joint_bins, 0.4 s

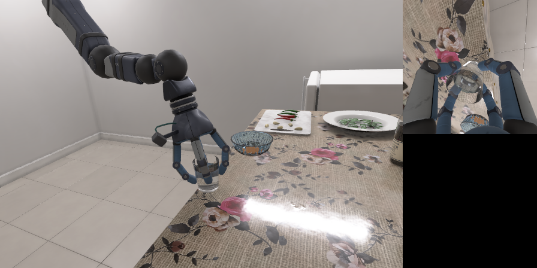R joints 15 41 54 0 -76 -136, 574 -159 53, 31 -9 -95, -46 86 -23, 49, tips 0 -34 146, 32 0 147, 0 32 146, -32 0 146. Torso joints 369. Camera 789 -599 334, -42 84 -35, 90 42 -7

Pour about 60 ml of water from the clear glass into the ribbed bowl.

117 118 171 126 110 130 59 128 128 128 128 128 128 128 128 128 128 128 128 128
